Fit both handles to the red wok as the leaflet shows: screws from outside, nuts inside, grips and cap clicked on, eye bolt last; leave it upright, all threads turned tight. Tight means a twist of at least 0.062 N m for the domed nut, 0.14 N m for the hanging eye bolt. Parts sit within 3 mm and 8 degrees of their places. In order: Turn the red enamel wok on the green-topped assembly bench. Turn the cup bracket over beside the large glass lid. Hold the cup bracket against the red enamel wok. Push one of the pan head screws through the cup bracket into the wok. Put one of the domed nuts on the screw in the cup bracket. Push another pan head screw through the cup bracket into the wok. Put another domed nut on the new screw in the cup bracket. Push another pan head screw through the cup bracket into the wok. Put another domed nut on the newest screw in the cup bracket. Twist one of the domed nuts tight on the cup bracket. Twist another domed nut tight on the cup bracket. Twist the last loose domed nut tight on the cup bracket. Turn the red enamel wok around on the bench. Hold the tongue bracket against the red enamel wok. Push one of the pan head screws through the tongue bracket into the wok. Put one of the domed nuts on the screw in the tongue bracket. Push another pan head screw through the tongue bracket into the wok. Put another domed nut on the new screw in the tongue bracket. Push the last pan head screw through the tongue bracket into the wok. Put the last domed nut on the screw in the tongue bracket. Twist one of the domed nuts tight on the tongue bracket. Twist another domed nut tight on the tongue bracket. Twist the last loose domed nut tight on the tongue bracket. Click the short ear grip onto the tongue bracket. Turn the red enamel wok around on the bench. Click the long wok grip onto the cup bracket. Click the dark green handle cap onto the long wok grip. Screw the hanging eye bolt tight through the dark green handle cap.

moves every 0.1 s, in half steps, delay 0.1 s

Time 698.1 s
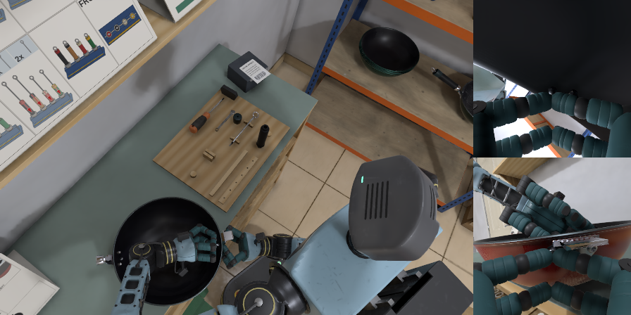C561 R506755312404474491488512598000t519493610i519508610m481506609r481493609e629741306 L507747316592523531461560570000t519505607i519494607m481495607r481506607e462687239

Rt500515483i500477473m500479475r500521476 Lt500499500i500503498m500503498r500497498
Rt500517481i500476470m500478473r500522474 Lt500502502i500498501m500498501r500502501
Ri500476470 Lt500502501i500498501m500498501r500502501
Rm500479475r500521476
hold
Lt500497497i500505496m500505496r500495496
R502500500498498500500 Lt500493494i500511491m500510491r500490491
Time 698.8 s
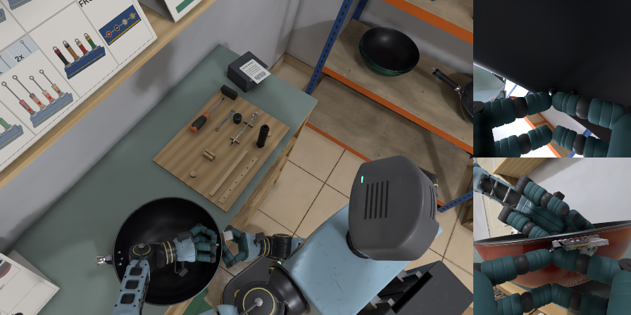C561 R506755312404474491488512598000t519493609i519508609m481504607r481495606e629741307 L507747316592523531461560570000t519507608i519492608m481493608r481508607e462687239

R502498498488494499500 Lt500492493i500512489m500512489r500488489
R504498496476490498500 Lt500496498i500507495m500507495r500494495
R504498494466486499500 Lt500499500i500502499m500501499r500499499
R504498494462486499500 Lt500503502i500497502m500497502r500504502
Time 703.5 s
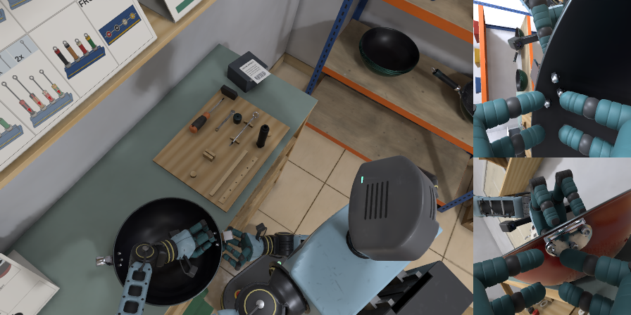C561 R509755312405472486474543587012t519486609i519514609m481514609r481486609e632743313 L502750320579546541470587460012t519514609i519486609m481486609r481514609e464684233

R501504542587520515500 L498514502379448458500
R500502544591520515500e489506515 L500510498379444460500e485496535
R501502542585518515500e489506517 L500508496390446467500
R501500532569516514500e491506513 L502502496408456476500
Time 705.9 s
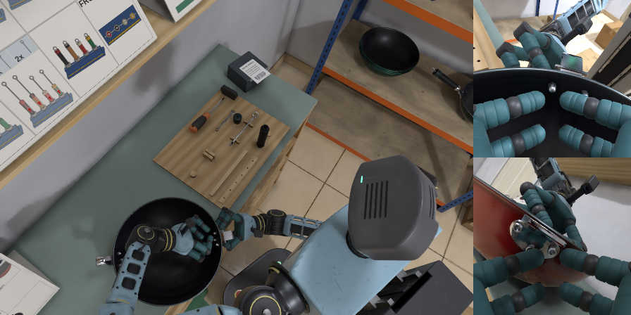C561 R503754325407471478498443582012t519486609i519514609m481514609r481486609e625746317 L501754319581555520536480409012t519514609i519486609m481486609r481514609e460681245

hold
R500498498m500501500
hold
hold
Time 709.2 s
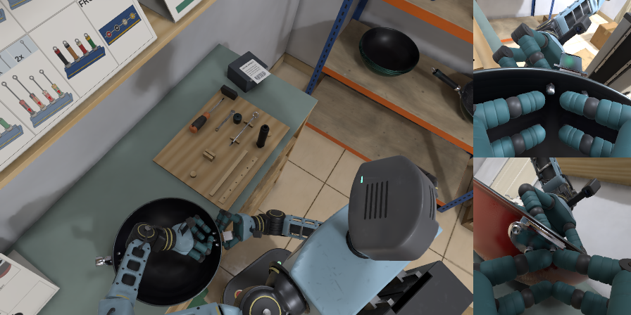C561 R503754325407471478498443582000t519493609i519508609m481506610r481494612e624746317 L501754319583554516533477408012t519514609i519486609m481486609r481514609e459681248

hold
L504500500
hold
hold
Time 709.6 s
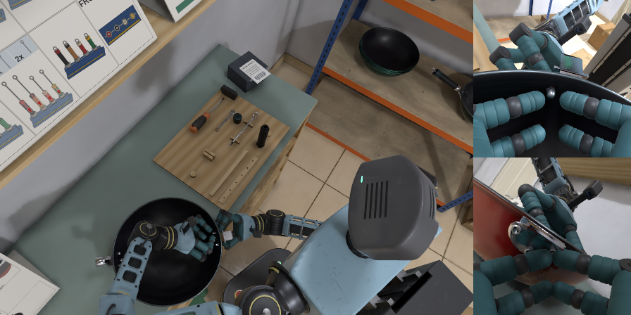C561 R503754325407471478498443582000t519493609i519508609m481506610r481494612e624746317 L503755319583554515532476409012t519514609i519486609m481486609r481514609e459681249

hold
Lt500495500i500505500m500505500r500495500
L502500500500500498500
Lt500495500i500505500m500505500r500495500
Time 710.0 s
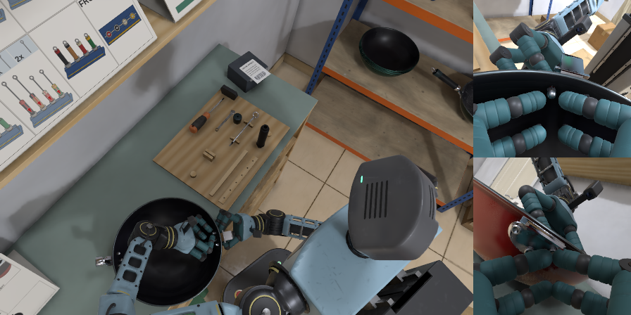C561 R503754325407471478498443582000t519493609i519508609m481506610r481494612e624746317 L503755320583554515532476409010t519513609i519487609m481487609r481513609e458681249

Lt500495500i500505500m500505500r500495500
Lt500495500i500505500m500505500r500495500
L502498500506502502500t500499500i500505500m500505500r500495500
L502498506539516515500t500498497i500504496m500503497r500497497
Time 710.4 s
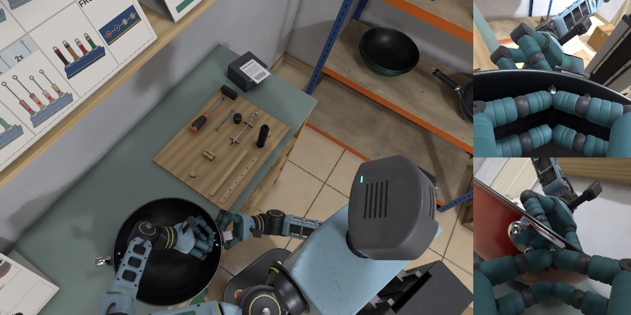C561 R503754325407471478498443582000t519493609i519508609m481506610r481493612e624746317 L502755320584553515532475408000t519507610i519492610m481493609r481507609e458681249

L499498514578534528500r500498497
L499496518609548539500t500495497i500505496m500504497r500496497
L498492520625554544500i500506496m500505497r500495497
L500488520629554545500
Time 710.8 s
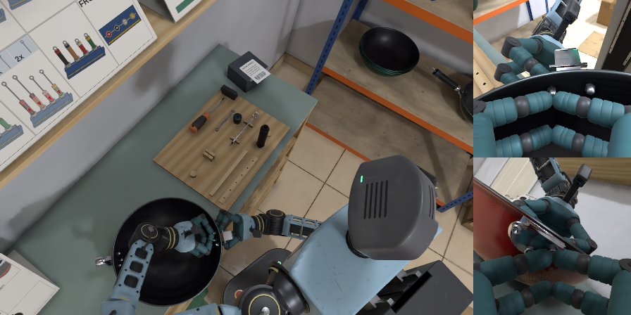C561 R503754325407471478498443582000t519493609i519508609m481506610r481493612e624746317 L502755322579557523515518403000t519507609i519492609m481494608r481506608e459682246

L503486518631554545500t500494497i500508495m500506496r500494496
L505482516633552543500
L507480513635552541500t500494495i500509493m500507495r500493495
L509480509637552537500
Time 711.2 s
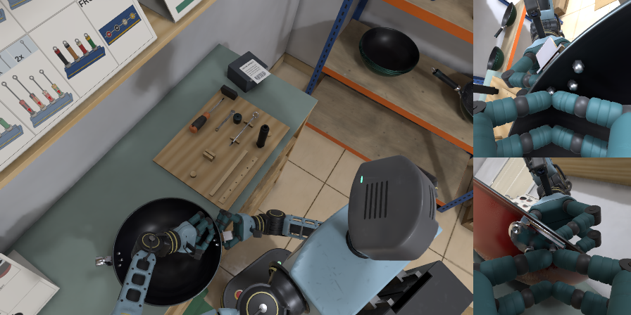C561 R503754325407471478498443582000t519493609i519508609m481506610r481494612e624746317 L502753325575552541478578441000t519507610i519492610m481494608r481506608e462684238

L512480503638554533500t500493495i500511492m500508494r500492494
L512480499638558531500
L512480495638560531500
Rr500502501 L513482493636564533500t500493495i500512492m500509493r500491493
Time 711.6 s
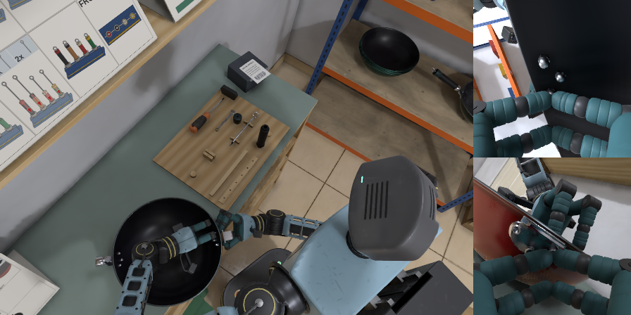C561 R503754325407471478498443582000t519493608i519508609m481506610r481494612e624746317 L503749326582532549455588518000t519506609i519493609m481495608r481505608e463686237

L513484489636564535500t500492494i500512490m500510492
L513486485633566539500i500513490r500490492e488520547
Rm500497498r500502500 L514490481631564541500t500492493i500514488m500511491e491516539
Rr500502501 L514494479631562543500r500489491e491506533
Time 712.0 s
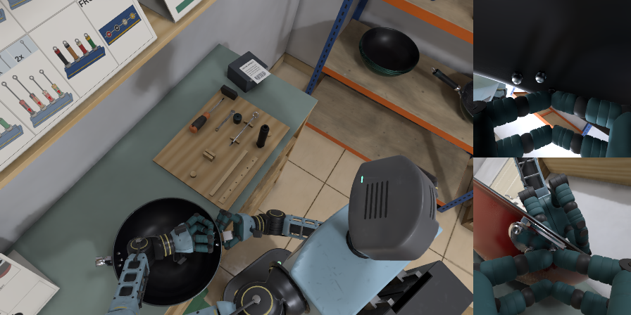C561 R503754325407471478498443582000t519493608i519508609m481506610r481493614e624746317 L505746324592517535461538584000t519506609i519492610m481495608r481505608e461690243

L512500479631560543500e494504524
L508504479631560537500t500491493i500516486m500512490r500488490e496510526
L504508478630564529500
L502512480628568524500i500517485m500513489r500487489
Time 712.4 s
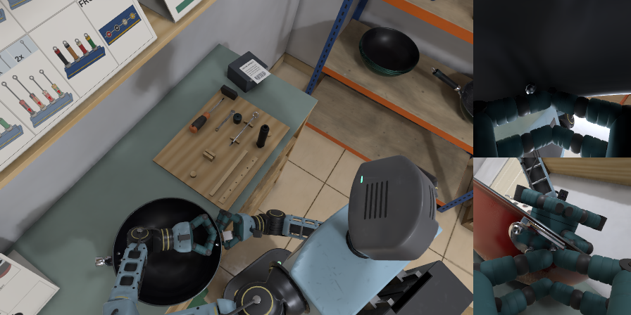C561 R503754325407471478498443582000t519493608i519508609m481505610r481493616e624746317 L506746320596521516492465593000t519506609i519492610m481495608r481505608e460691248

L499514484628570524500
L497518486628566526500
L497518490630562531500
L496520494630558531500
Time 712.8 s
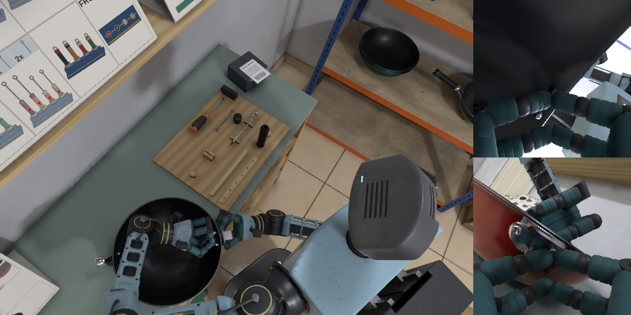C561 R503754325407471478498443582000t519493608i519508609m481505609r481493616e624745317 L506748317596528499525418552000t519506609i519493610m481495608r481505608e459694252

L496520498630556531500e502490480
L496520504632552527500e502486474
L496518506629546522500
L498514506595532516500
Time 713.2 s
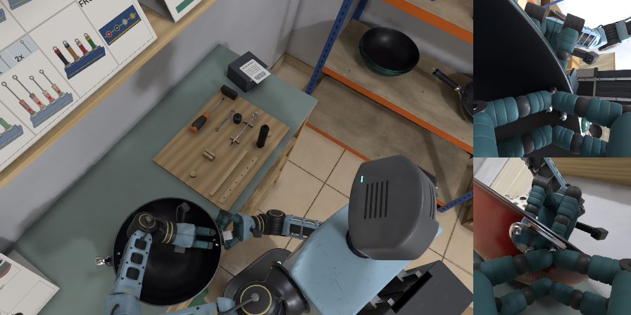C561 R503754325407471478498443582000t519493609i519508609m481505609r481493616e624745317 L504752317588548499545417467000t519506609i519493610m481495608r481505608e460693250

hold
hold
L504500500506502500500
hold
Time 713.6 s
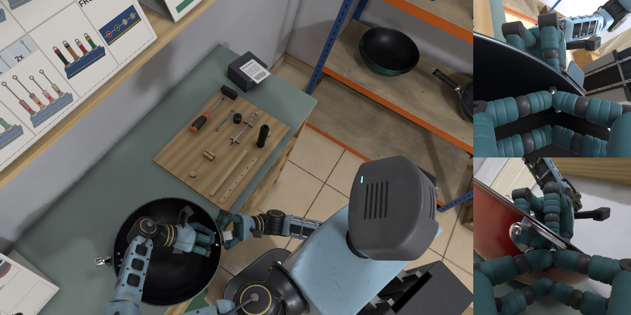C561 R503754324407471478498443582000t519493609i519508609m481505609r481493616e624746317 L503754318585552506544435438000t519506609i519493610m481495608r481505608e460692246

hold
hold
Lt500495497i500509493m500507495r500493495
Lt500500499i500499500m500500501r500499500
Lt500502500i500498500m500498500r500502500
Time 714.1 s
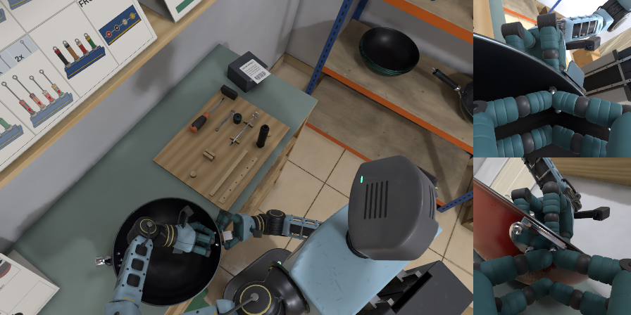C561 R503754325407471478498443582000t519493609i519508609m481505609r481493616e624746317 L503754318585552506544435438000t519506609i519493610m481495608r481505608e461692246

Lt500505500i500495500m500496499r500504499
Lt500508500i500492500m500493499r500507499
Li500493500r500506500
Lt500503500i500497500
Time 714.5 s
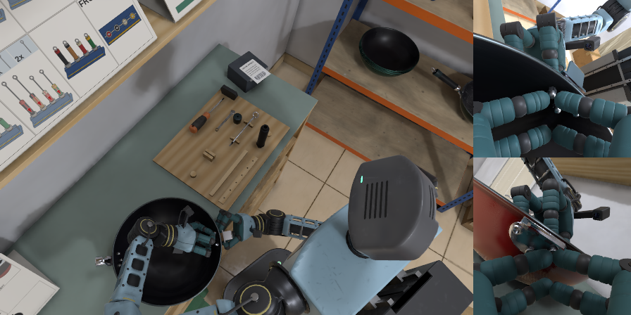C561 R503754325407471478498443582000t519493609i519508609m481505609r481493616e624746317 L504754318586551506544435438006t519511609i519489610m481491608r481509608e460692246

hold
hold
hold
L502496496478494498500
L502488494438482493500
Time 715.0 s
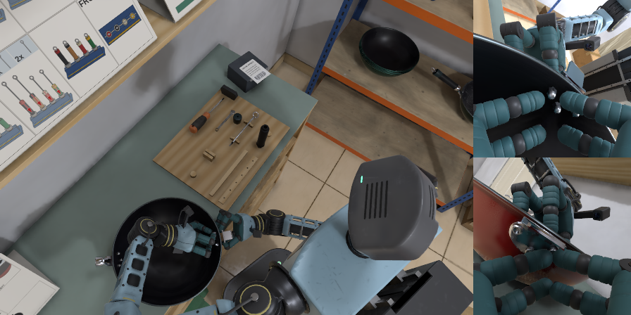C561 R503754325407471478498443582000t519493609i519508609m481505609r481493616e624746317 L504754318586551506544435438012t519514609i519486610m481486609r481513609e460692246

L503482492401468486500
L506480495379456478500
L508478497372450474500
L510478501370448471500
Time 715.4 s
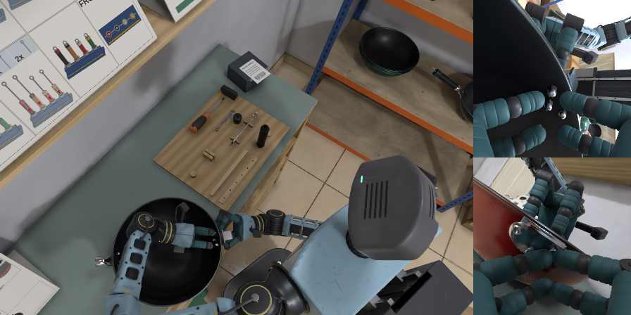C561 R503754325407471478498443582000t519493609i519508609m481505609r481493616e624746317 L504752316589546497544413477012t519514609i519486610m481486609r481513609e460692249

L510478505370446469500e499506516
L509480509370440471500e500500502
L509482513372434474500e501490484
L507486515371430478500e502484470
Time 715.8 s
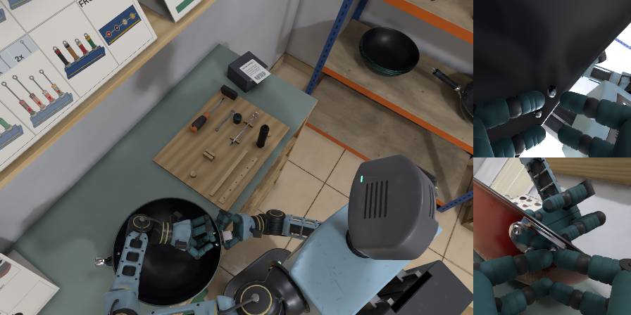C561 R503754325407471478498443582000t519493609i519508609m481505609r481493616e624746317 L505748317596528499525418552012t519514609i519486610m481486609r481513609e459694252

L505488518370432475500
L500492520368438469500
L498494522369440461500
L494500522371440457500
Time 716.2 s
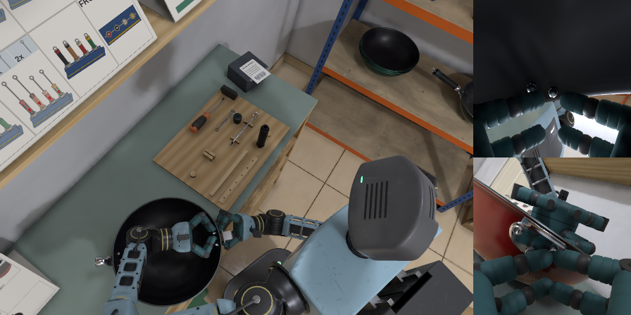C561 R503754325407471478498443582000t519493609i519508609m481505609r481493616e624746317 L506746320596520518488474596012t519514609i519486610m481486609r481513609e460691248

L494504520371438457500
L493508517371436459500
L493510513369434461500
L491514511369432463500
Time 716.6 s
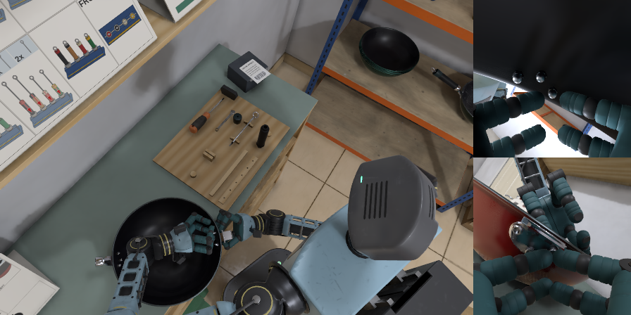C561 R503754325407471478498443582000t519493609i519508609m481505609r481493616e624746317 L504746325590519539457555571012t519514609i519486610m481486609r481513609e461690243

L491516507366434467500
L492518503364436469500
L492518499364440469500
L494518496362442467500e496482502
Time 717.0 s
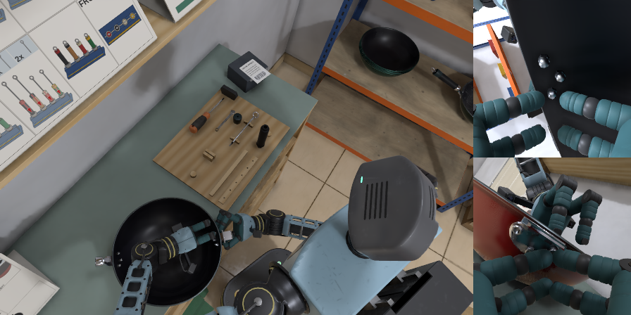C561 R503754325407471478498443582000t519493609i519508609m481505609r481493616e624746317 L502750326579538549458591497012t519514609i519486610m481486609r481513609e463686236

L497518492364444465500e490484519
L499518488365446461500
L501516484367446459500
L503514482367446457500
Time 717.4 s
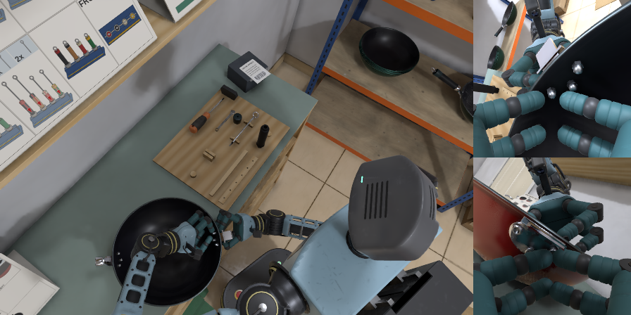C561 R503754325407471478498443582000t519493609i519508609m481505609r481493616e624746317 L501753324575555537488566426012t519514609i519486610m481486609r481513609e462684238

L508510481367444455500
L510506479369444455500e484492551
L512502481391454463500e486486547
L507500489430470476500e491488531
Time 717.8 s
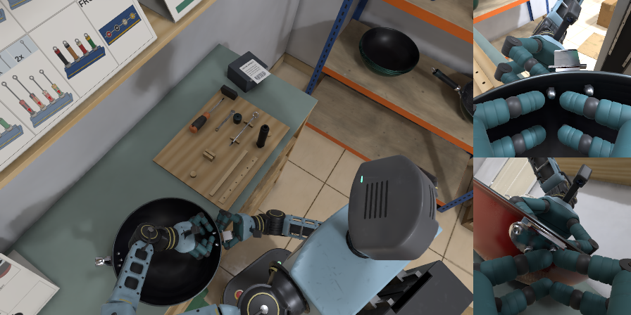C561 R503754325407471478498443582000t519493609i519508609m481505609r481493616e624746317 L502755321580556521521508402012t519514609i519486610m481486609r481513609e460683245

L504498494e495490518
Le497494510
hold
hold
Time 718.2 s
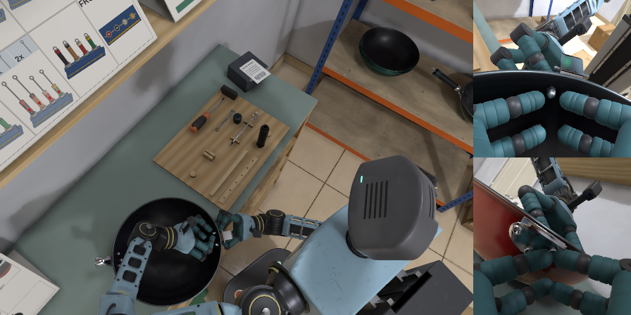C561 R503754325407471478498443582000t519493609i519508609m481505609r481493616e624746317 L502755320583553515532476409012t519514609i519486610m481486609r481513609e459681249

hold
hold
Lt500495500i500506500m500505501r500495501
L502500500498500502500
Lt500495499m500505500r500495500
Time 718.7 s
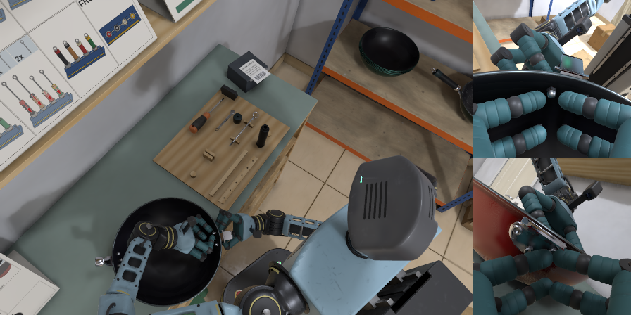C561 R503754325407471478498443582000t519493609i519508609m481505609r481493616e624746317 L502755320583553515532476408007t519512609i519488610m481488609r481511609e458681249

Lt500495500i500506500m500505500r500495500
L504500500500500500500t500495500m500505500r500495500
L504498500508504503500t500499499i500503498m500502498r500498498
L502500506541518513500t500498498i500504496m500503497r500497497
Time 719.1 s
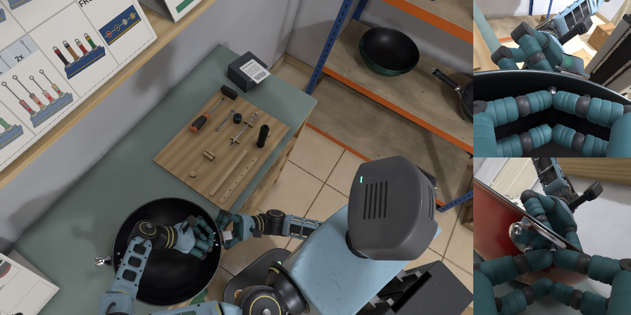C561 R503754325407471478498443582000t519493608i519508609m481505609r481493616e624746317 L502755320583554515532475409000t519507610i519493610m481493610r481507610e458681250

L501498514578534528500t500496497i500507495m500505496r500495496
L498496520609548539500m500506497r500494497
L500492520623554544500t500495497m500506497r500494497
L502490520629554545500i500508495m500506496r500494496
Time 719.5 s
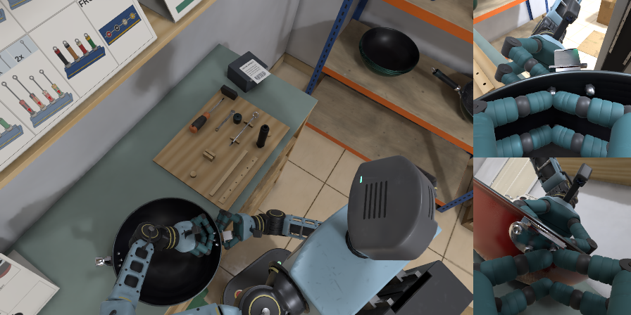C561 R503754325407471478498443582000t519493608i519508609m481505609r481493616e624746317 L502755322578557523515518403000t519507609i519493609m481494609r481506609e459682246

L503486518631554545500t500495496m500507495r500493495
L505484514633552543500
L507482513635552539500
L509480507636554535500
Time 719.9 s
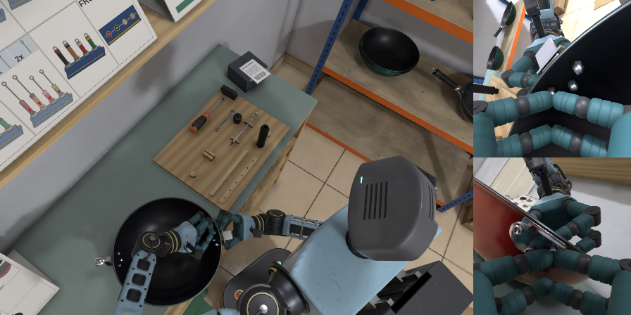C561 R503754325407471478498443582000t519493608i519508609m481505609r481493616e624746317 L502753325575552541478578441000t519507609i519493609m481494609r481505609e462684238

L510480505638556533500
L512480501638558533500
L512480497638560531500
L515482491636564533500
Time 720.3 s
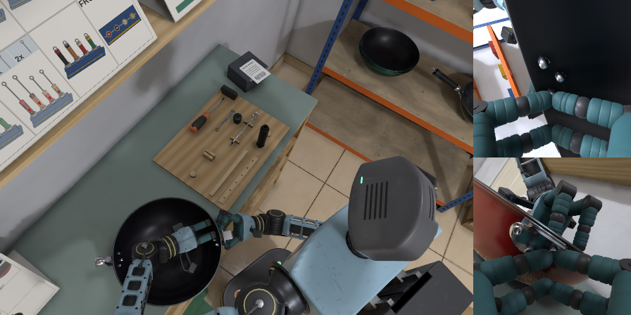C561 R503754325407471478498443582000t519493608i519508609m481505609r481493616e624746317 L503749326581532548455587518000t519507608i519493610m481494609r481505609e463686237

L515484489634566533500
L515486485631566537500
L515490483631564539500e491514541
L514494479631562543500
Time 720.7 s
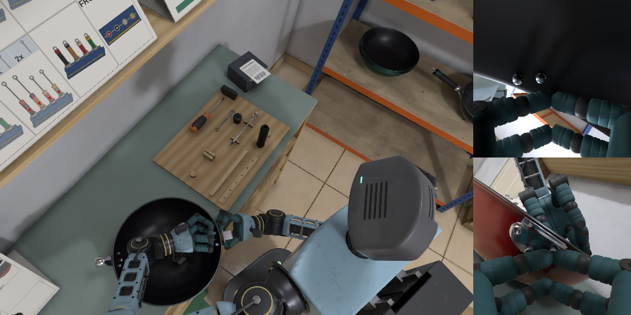C561 R503754325407471478498443582000t519493608i519508609m481505609r481493616e624746317 L505746324592518534461539584000t519506608i519493610m481494609r481505609e461690243

L512498479631560543500t500496498i500509493
L508504477629562537500
L506506478630566529500t500495498i500510492m500508494r500492494
L502510480628570524500
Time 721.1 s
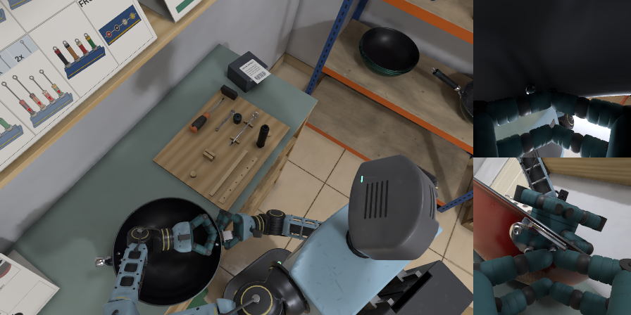C561 R503754325407471478498443582000t519493608i519508609m481505609r481493616e624745317 L506746320596521516492465593000t519506608i519493610m481494609r481505609e460691247

L499514484629572522500i500511490m500509493r500491493
L499518486628568526500e496504524
L499520490628564528500
L496520494628560530500
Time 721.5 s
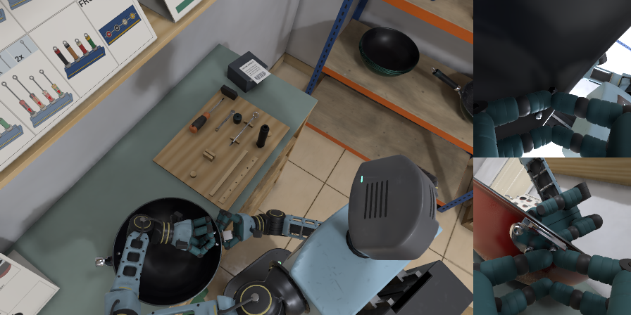C561 R503754325407471478498443582000t519493608i519508609m481505609r481493616e624745317 L505749317595531498529415544000t519506608i519493610m481494609r481505609e460694252

L496522498630558531500t500495497i500513488m500510492r500490492
L496522502632552529500
L498520506629546522500
L500514506595532516500t500493496i500514487m500511491r500489491
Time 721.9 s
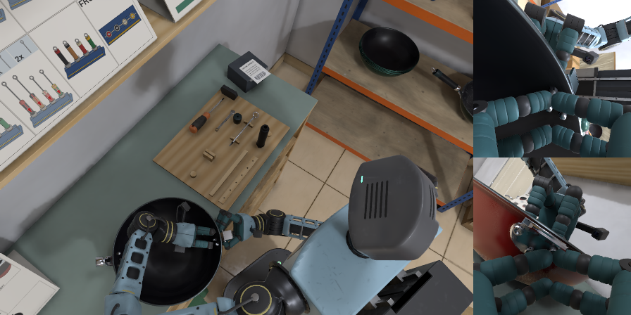C561 R503754325407471478498443582000t519493608i519508609m481505609r481493616e624746317 L504752317588547497545414477000t519506608i519493610m481495609r481505609e460693250

hold
Lt500492495i500515486m500512490r500488490
L504502500
Li500516485m500513489r500487489
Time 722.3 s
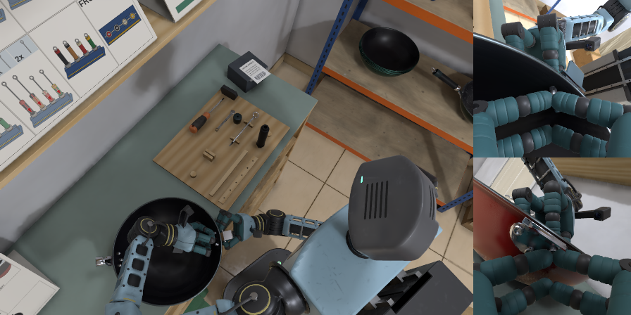C561 R503754325407471478498443582000t519493608i519508609m481505609r481493616e624746317 L503754318585552506544435438000t519506608i519493610m481495609r481505609e461692246

hold
Lt500495497i500509492m500507494r500493494
Lt500499500i500499500m500499500r500501500
Lt500502500i500498500m500498500r500502500
Lt500505500i500495500m500496500r500504500
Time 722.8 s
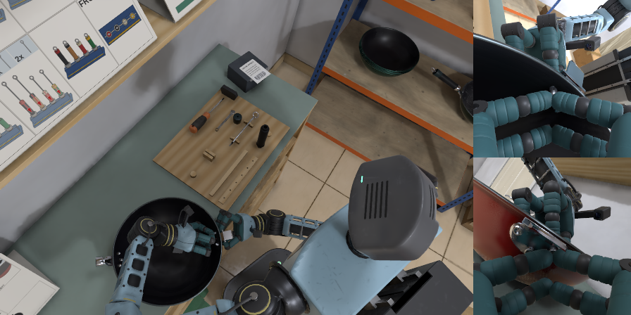C561 R503754325407471478498443582000t519493608i519508609m481505609r481493616e624746317 L503754318585552506544435438000t519507608i519493610m481494609r481505609e461692246

Lt500508500i500492500m500493500r500507500
L502500498500500500500t500506501
Li500496499r500505500
Li500499499
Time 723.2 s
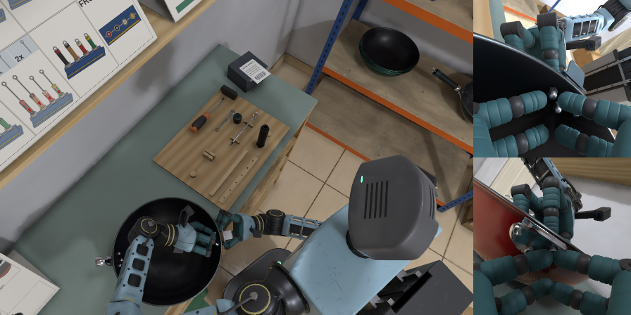C561 R503754325407471478498443582000t519493608i519508609m481505609r481493616e624746317 L504754318585552506544435438008t519512608i519488610m481489609r481510609e461692246

hold
hold
L502494498478492498500
L502488494438482493500
L505482492401468486500e491500535
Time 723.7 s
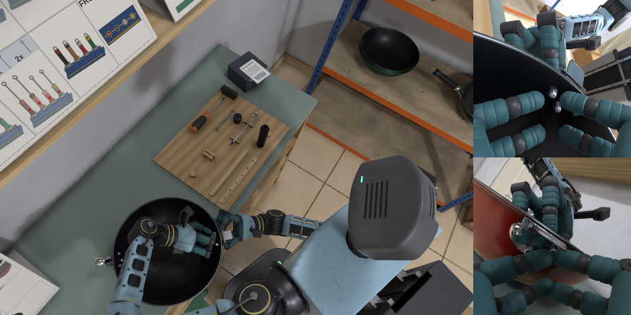C561 R503754325407471478498443582000t519493608i519508609m481505609r481493616e624746317 L504754317585552505544434440012t519514609i519486609m481486609r481514609e461692246

L506480495379456478500
L508478497372450474500
L510478501370448471500
L510478505370444469500
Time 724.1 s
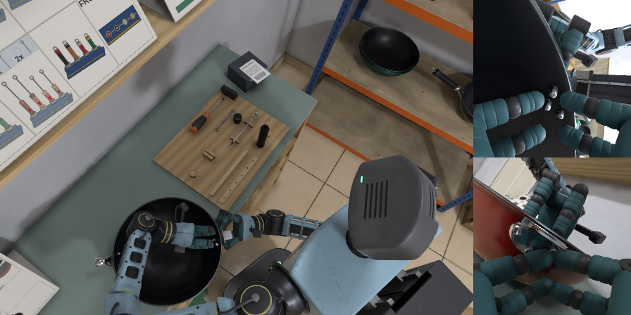C561 R503754325407471478498443582000t519493608i519508609m481505609r481493616e624746317 L504751316590543496542409496012t519514609i519486609m481486609r481514609e460693251

L511480509370438471500
L509482513372432474500
L507484515371430478500e502484472
L505488518370432475500e502480472
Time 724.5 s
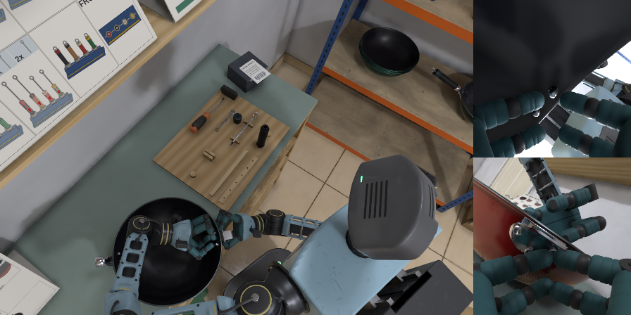C561 R503754325407471478498443582000t519493608i519508609m481505609r481493616e624746317 L506747318597525503517429568012t519514609i519486609m481486609r481514609e460694251

L500492520370438469500
L498496522371440461500
L494500522371440457500
L492504521371438457500
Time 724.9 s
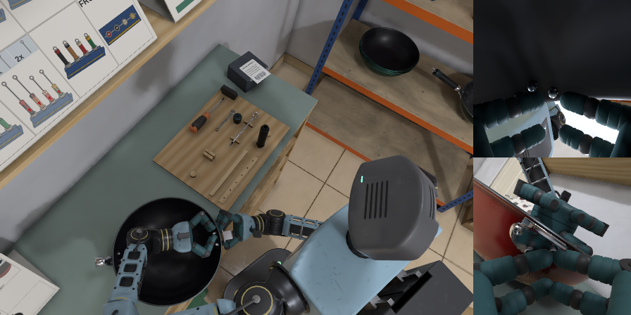C561 R503754325407471478498443582000t519493608i519508609m481505609r481493616e624746317 L506746321596520520483484597012t519514609i519486609m481486609r481514609e460691247

L493508517371434459500
L491510515369432461500
L491514511368432465500
L491516507366434467500
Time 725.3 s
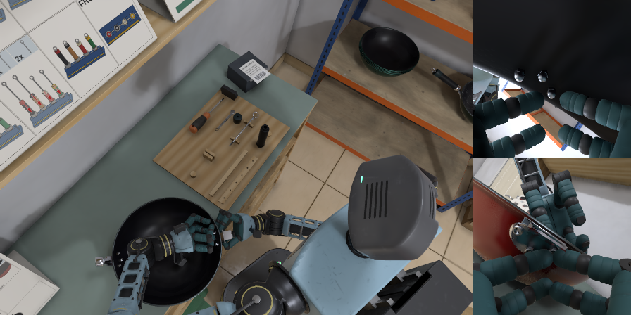C561 R503754325407471478498443582000t519493608i519508609m481505609r481493616e624746317 L504747325588521542455563564012t519514609i519486609m481486609r481514609e461689242

L492518503364438469500
L494518500364440469500
L494518496362442467500
L497518492362444465500e491488515
